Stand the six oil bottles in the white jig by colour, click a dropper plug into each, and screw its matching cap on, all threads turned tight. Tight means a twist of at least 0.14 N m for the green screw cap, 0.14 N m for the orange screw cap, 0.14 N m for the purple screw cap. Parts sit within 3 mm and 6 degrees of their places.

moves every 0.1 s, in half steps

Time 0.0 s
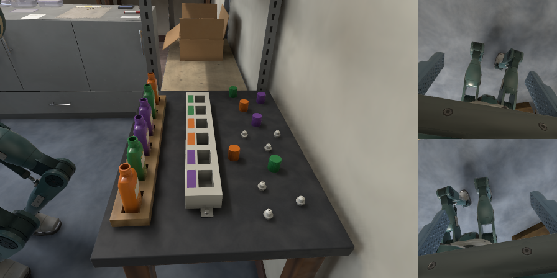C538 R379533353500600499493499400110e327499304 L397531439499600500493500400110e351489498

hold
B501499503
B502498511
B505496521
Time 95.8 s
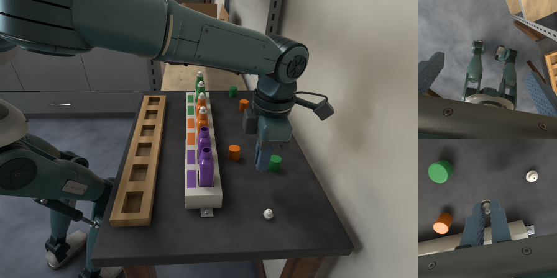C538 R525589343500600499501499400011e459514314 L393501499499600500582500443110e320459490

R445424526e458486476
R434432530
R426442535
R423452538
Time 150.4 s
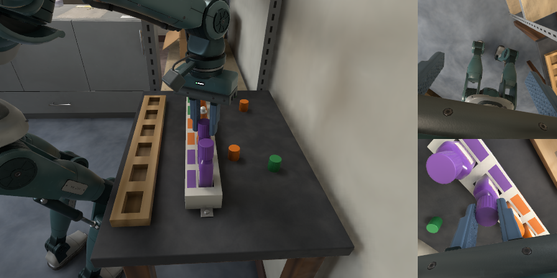C538 R498580356501600499412501548026e445496310 L393502499499600500582500443110e320459490

R498500498500608502500
R498500498500608502500e503490506
R498502498498610502500
R498502498498608502500
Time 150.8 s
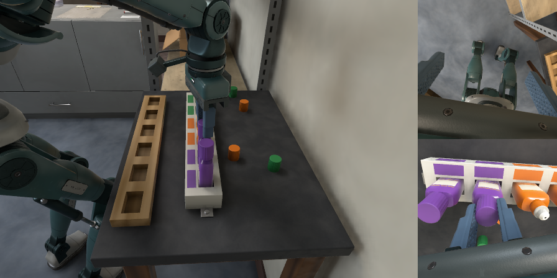C538 R498580356500600499476501597026e446494311 L393501499499600500582500443110e320459490

R498502500498608502500e505488505
R498502500500608502500
R498502500500610502500
R498500500500610502500e503486508
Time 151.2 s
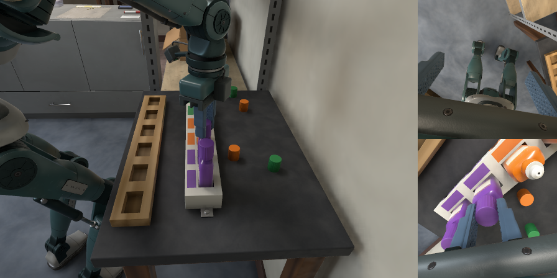C538 R498580356500600499546501589026e447491313 L393501499499600500582500443110e320459490

R498502500500608500500
R498502500500608500500e503488508
R498500500500608502500
R500500500500608502500
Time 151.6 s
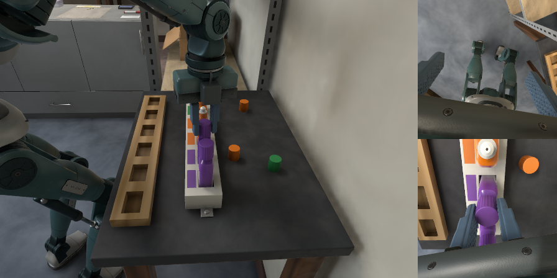C538 R497580356500600499596500528026e447488315 L393502499499600500582500443110e319459490

R500500500500610500500e504484512
R500500500500604500500
R500500500500580500500
R500500500500554500500
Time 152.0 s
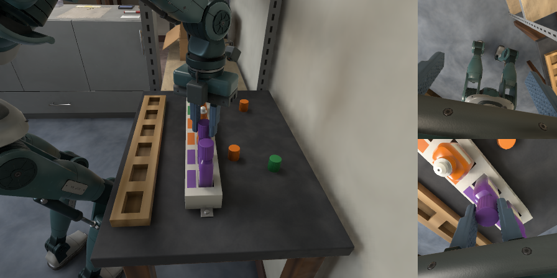C538 R497580356500600499589499454027e448484318 L393501499499600500582500443110e320459490

R500500498500532500500
hold
hold
R500500500
hold
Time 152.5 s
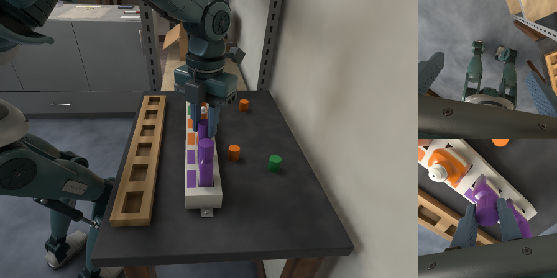C538 R497580356500600499585500447027e448483318 L393501499499600500582500443110e320459490

R500500500500492500500
R500500500500470500500e499510492
R500500500500464500524
R500500500500478500500
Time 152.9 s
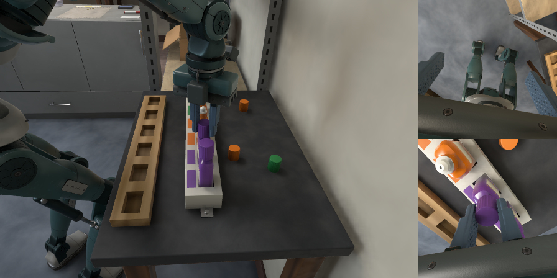C538 R497580356500600499593500464031e448485317 L393501499499600500582500443110e319459490

hold
hold
hold
hold
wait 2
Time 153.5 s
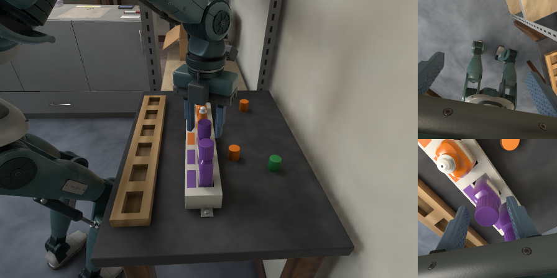C538 R497580356500600499594500465051e448485317 L393501499499600499582500443110e319459490

R500468500500480500500
R505434503500454500500
R518418512500426500500
R537424521500404500500e509522493
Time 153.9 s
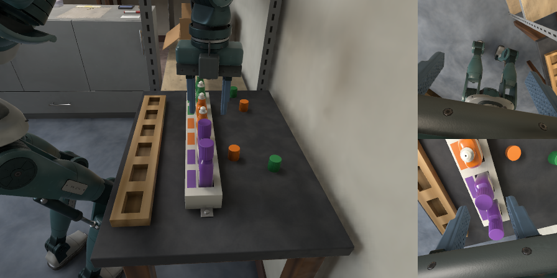C538 R499568357500600499600500496051e444484316 L393501499499600500582500443110e319459490

R558472534500394500500e549542501
R569528543500392500500e579554515
R560570538500392500500e578556521
R544592528500392500500e563554519
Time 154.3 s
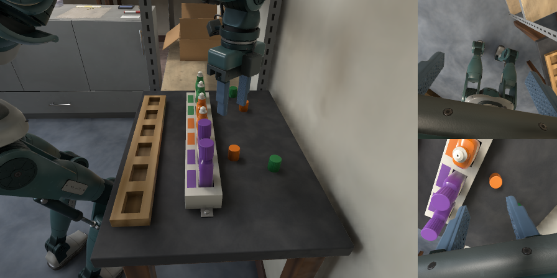C538 R513573365499600499565501576051e458494318 L393502499499600500582500443110e319459490

R526602514500392498500
R513602508500396498500
R505588503500422500500
R500562500500454500500
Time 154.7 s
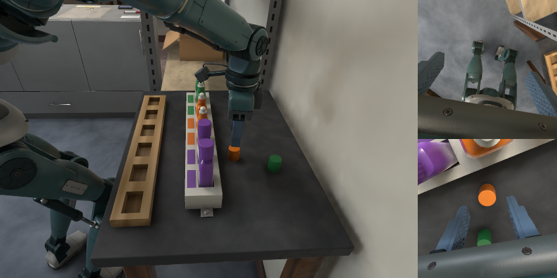C538 R516593367499600498505502600051e467503322 L393501499499600500582500443110e319459490

R498532498500478498500
hold
R500500500
hold
R500504500
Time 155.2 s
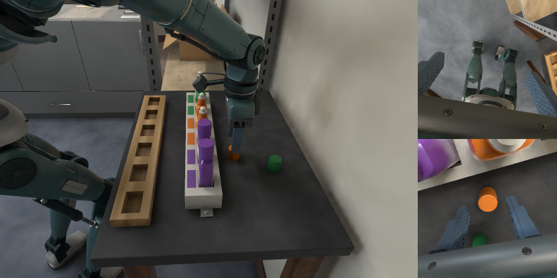C538 R515596367500600498499502600051e468504323 L393501499499600499582500443110e319459490

R502520500
R502536502
R502540500
R500534498500500500485
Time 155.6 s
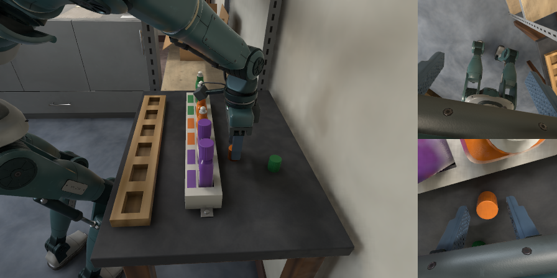C538 R516602367500600498499502600051e470506324 L393501499499600499582500443110e319459490

R500520500
R500510500
hold
hold
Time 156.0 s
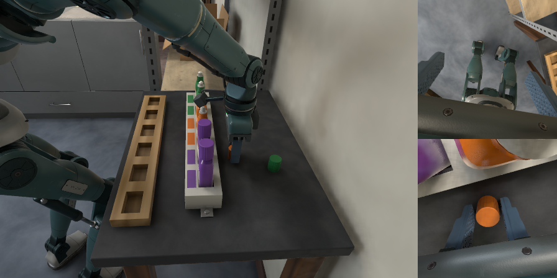C538 R516605366500600498499502600036e471507325 L393501499499600500582500443110e319459490

R500500500500500500483
hold
hold
hold
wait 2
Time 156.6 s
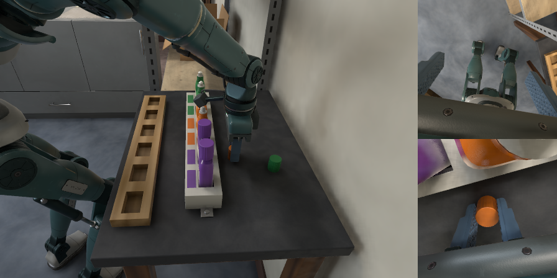C538 R516605366500600498499502600027e471507325 L393501499499600500582500443110e319459490

R500472500500492500500
R500444500500478500500
R498438500500444500500e477484483
R496444503500410502500e479492483
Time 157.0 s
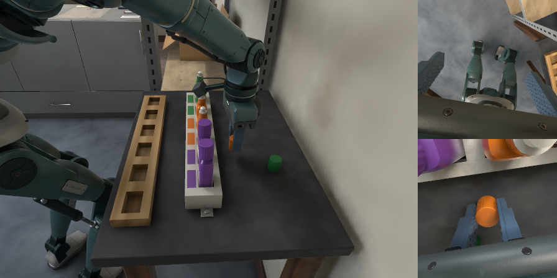C538 R516596366500600498478502597027e468504323 L393501499499600500582500443110e320459490

R496446503500394502500e482492486
R494448503500392500500e482490488
R490448503500390500500e480492487
R488446504500390500500e482492488
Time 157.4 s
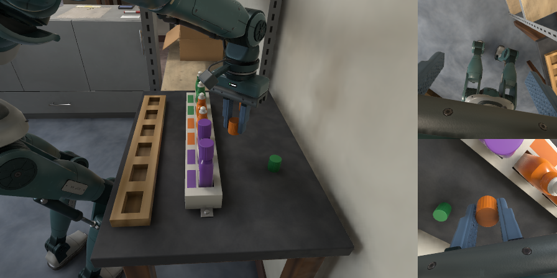C538 R515586367500600498419501559027e464502320 L393502499499600499582500443110e320459490

R486448504500392500500e482494488
R485450506500392502500e482496486
R481452507500392502500e484496490
R479452507500394500500e482498488
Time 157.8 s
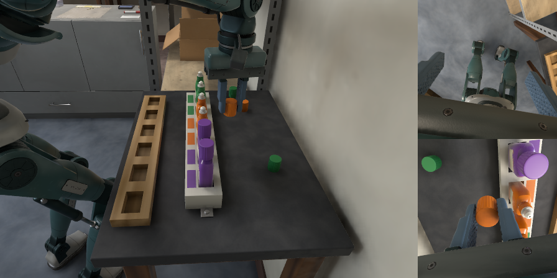C538 R511573368500600499404500472027e460500317 L393501499499600500582500443110e320459490

R477452507500392500500e484500490
R475454510500392500500e486504490
R473456510500392500500e486506490
R469460511500390502500
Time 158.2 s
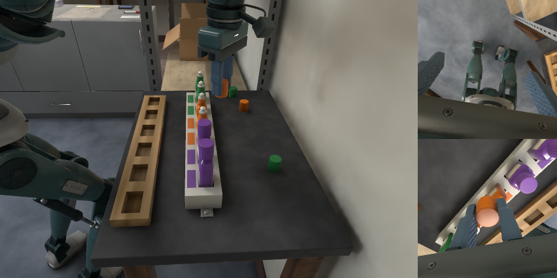C538 R505562370501600499455499411027e456501314 L393501499499600500582500443110e320459490

R463472511498392502500
R461488512500394500500
R469516511500392500500
R483540507500396500500
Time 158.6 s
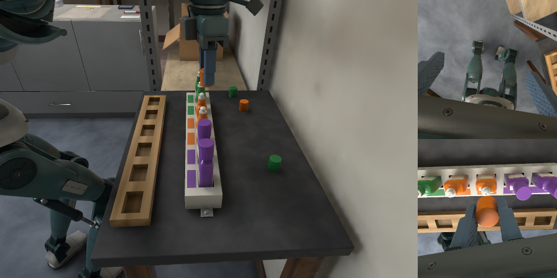C538 R498560373501600499534498406027e453502313 L393501499499600499582500443110e320459490

R492548503500418500500
R496542503500448500500e504512497
R498524500500474500500
R500508500
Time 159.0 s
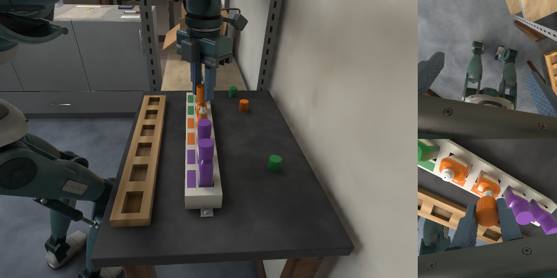C538 R496569373500600499572499430027e454504312 L393501499499600500582500443110e319459490

hold
R500500500
R500502500
R500516500
R500530500
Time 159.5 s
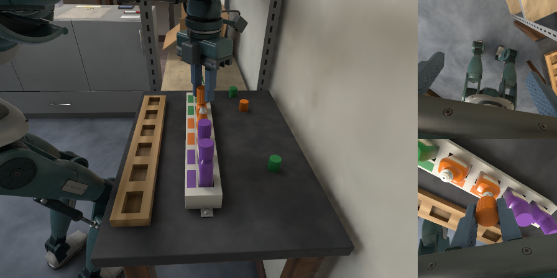C538 R496570373500600499572499430027e454504312 L393501499499600500582500443110e319459490

R500532498
R500526498
R500522500
R500520500
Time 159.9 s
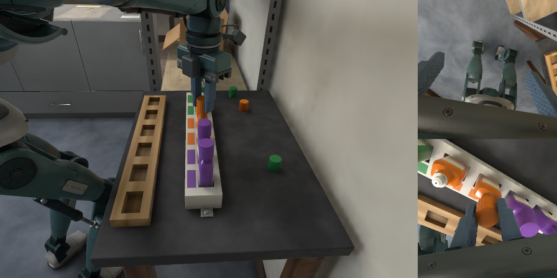C538 R496576373500600499572499430027e455504313 L393501499499600500582500443110e319459490

R500516500
R500510500
hold
hold
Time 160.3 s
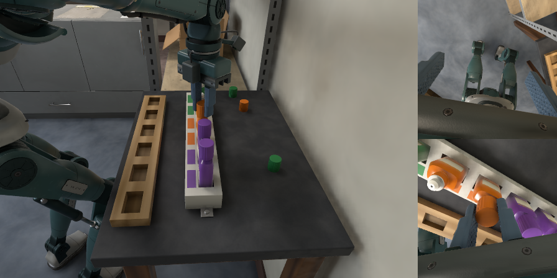C538 R497579373500600498572499430027e456504313 L393501499499600500582500443110e319459490

hold
R500500500500546500500
R500500500500592500500e500500500
R500500500500608500500
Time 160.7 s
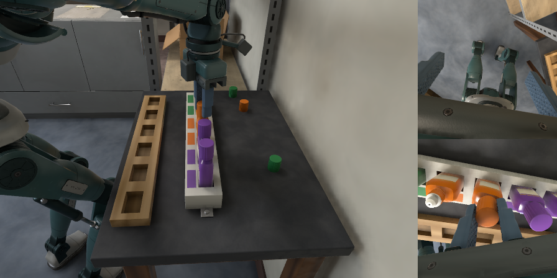C538 R497579373500600498535498406027e456504313 L393502499499600499582500443110e319459490

R500500500500612500500
R500500498500612500500e498498498
R498500498500610500500
R498500498500610500500
